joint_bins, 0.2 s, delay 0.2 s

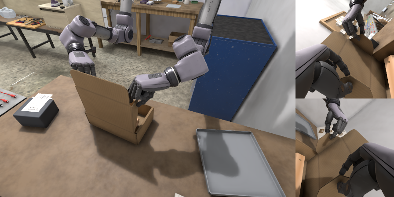R joints 17 -3 101 48 -74 -65, 585 -96 197, 43 30 -85, 33 83 46, 5, tips 14 31 123, 21 58 123, 5 43 71, -11 40 63, -27 38 56. L joints 16 -2 102 48 -73 -64, 584 104 198, 44 -29 -85, -34 82 -46, 4, tips 15 -32 123, 22 -60 123, 5 -43 69, -11 -40 60, -27 -38 55. Torso joints 591. Base. Camera 892 303 561, -65 -32 -69, -44 90 1

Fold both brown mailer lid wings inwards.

128 129 128 129 128 128 0 128 131 128 127 125 127 128 128 126 128 129 126 128 129 127 128 129 128 129 128 128 0 128 124 128 128 131 128 128 128 126 128 128 127 128 128 127 128 128 128 128
